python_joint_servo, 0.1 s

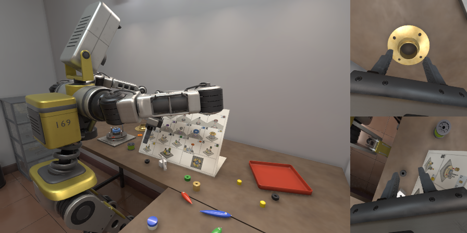R joints 104 58 -106 137 -71 70 -55, 252 -133 114, -22 27 -94, 77 64 0, 43. L joints 101 33 -115 75 -76 75 -103, 537 215 73, 0 0 -100, -63 78 0, 68. Torso joints 359. Base. Camera -273 -723 453, 75 60 -28, 63 -78 1
right.servo_j([1.810, 1.007, -1.843, 2.399, -1.245, 1.218, -0.967])
right.gripper.move(0.043)
left.servo_j([1.759, 0.584, -2.002, 1.312, -1.326, 1.303, -1.805])
left.gripper.move(0.068)
torso.move(0.359)
base.move(0.000, 0.000, 0.000)

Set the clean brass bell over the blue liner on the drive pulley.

right.servo_j([1.814, 1.241, -1.862, 2.422, -1.245, 1.326, -1.143])
left.servo_j([1.748, 0.584, -2.004, 1.313, -1.334, 1.288, -1.804])
